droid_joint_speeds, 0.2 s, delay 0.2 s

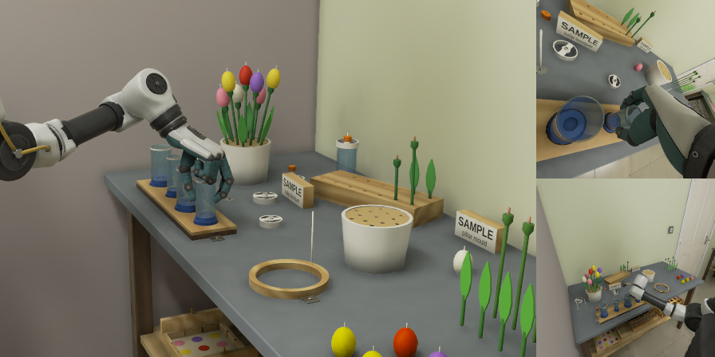R joints 18 0 81 -36 -84 58, 483 -327 70, -8 -7 -99, 49 -87 2, 31, tips 14 24 124, 24 69 125, 6 69 125, -10 43 56, -22 42 51. Torso joints 443. Base. Camera -611 -1218 523, 79 54 -29, 57 -82 1

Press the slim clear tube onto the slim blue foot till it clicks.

[0.00, 0.00, -0.04, 0.00, 0.02, 0.02, 0.84, 0.004, 0.019, -0.012, -0.002, -0.005, 0.000, -0.003, -0.015, -0.007, 0.000, 0.000, 0.000, 0.000, 0.000, 0.000, -0.001, 0.000, 0.000, 0.00]
